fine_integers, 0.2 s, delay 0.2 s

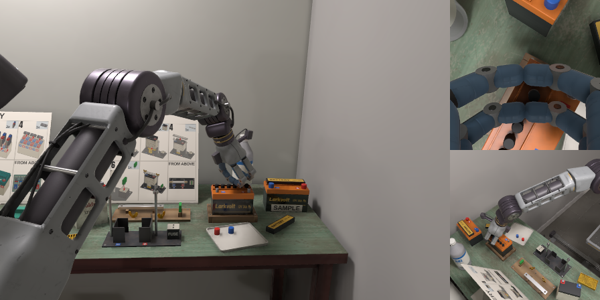R 729 681 99, 39 23 -89, 49 -87 -1, 0, tips 18 -7 130, 18 6 130, -18 6 126, -18 -7 126. Camera 565 -302 454, 11 96 -25, 99 -10 4
72876,68087,9883,-28459,-7348,-6764,0,1842,-744,13014,1842,569,13009,-1842,615,12621,-1842,-702,12644

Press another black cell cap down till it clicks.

73617,68088,10966,-28524,-7342,-6854,17,1842,-581,12955,1842,278,12911,-1842,416,12919,-1842,-441,12860
